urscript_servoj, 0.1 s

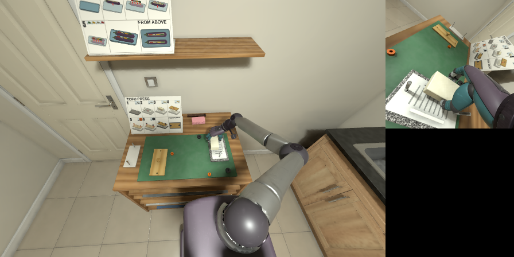R joints 52 98 74 73 -55 60 -81, 576 -32 104, 1 0 -100, 4 100 0, 52, tips 15 12 125, 24 79 126, 6 79 125, -10 42 56, -22 41 51. Torso joints 908. Base. Camera 20 148 929, 63 -3 -77, -5 -100 0
servoj([0.9079, 1.7018, 1.2885, 1.2783, -0.9514, 1.0543, -1.4107])
rq_move(118)
set_thumb([0.015, 0.012, 0.125])
set_index([0.024, 0.079, 0.126])
set_middle([0.006, 0.079, 0.125])
set_ring([-0.010, 0.042, 0.056])
set_little([-0.022, 0.041, 0.051])
set_torso([0.908])
set_base([0.000, 0.000, 0.0000])

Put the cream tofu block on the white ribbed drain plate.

servoj([0.9334, 1.7080, 1.2875, 1.2294, -0.9289, 1.1247, -1.5032])
rq_move(157)
set_thumb([0.016, 0.024, 0.123])
set_index([0.023, 0.072, 0.124])
set_middle([0.006, 0.073, 0.124])
set_little([-0.021, 0.041, 0.051])
